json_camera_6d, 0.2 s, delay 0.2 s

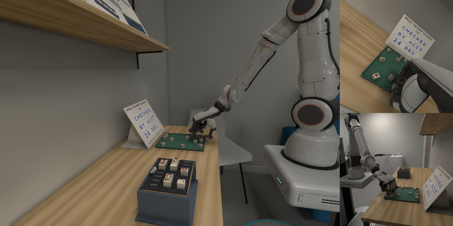R 174 145 928, -3 97 25, -95 -10 29, 3, tips 25 48 154, 26 84 156, 9 61 101, -14 57 90, -30 56 81. Base. Camera 379, -3 -97 -24
{"arm": {"position": [0.174, 0.145, 0.928], "rotation": [-0.310, 0.232, -0.922, -0.950, -0.102, 0.294], "gripper": 0.003, "thumb": [0.025, 0.048, 0.154], "index": [0.026, 0.084, 0.156], "middle": [0.009, 0.061, 0.101], "ring": [-0.014, 0.057, 0.090], "little": [-0.030, 0.056, 0.081]}, "base": [0.000, 0.000, 0.000]}

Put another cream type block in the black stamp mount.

{"arm": {"position": [0.174, 0.144, 0.927], "rotation": [-0.310, 0.232, -0.922, -0.950, -0.102, 0.294], "gripper": 0.000, "thumb": [0.025, 0.054, 0.152], "index": [0.027, 0.078, 0.154], "middle": [0.009, 0.062, 0.094], "ring": [-0.015, 0.059, 0.083], "little": [-0.029, 0.057, 0.076]}, "base": [0.000, 0.000, 0.000]}
